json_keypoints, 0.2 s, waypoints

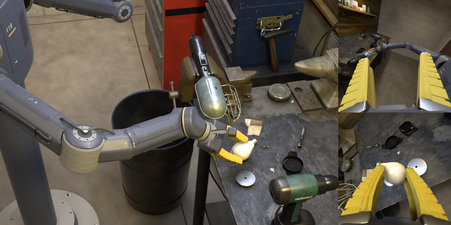R 843 -191 80, 74 20 -65, -19 -85 -49, 49. L 373 251 467, 41 -91 -7, -82 -40 41, 110. Camera 722 -1293 1279, -7 72 -69, 99 11 2
{"right": {"points": [754.7, -215.5, 157.3, 849.6, -161.7, 96.6, 836.5, -220.5, 63.1]}, "left": {"points": [324.4, 360.5, 474.9, 319.6, 225.3, 492.9, 426.7, 277.1, 440.2]}}

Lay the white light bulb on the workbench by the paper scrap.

{"right": {"points": [806.2, -201.5, 165.9, 893.5, -156.3, 90.1, 874.2, -210.1, 62.4]}, "left": {"points": [324.3, 360.8, 474.8, 319.4, 225.6, 492.9, 426.6, 277.3, 440.2]}}
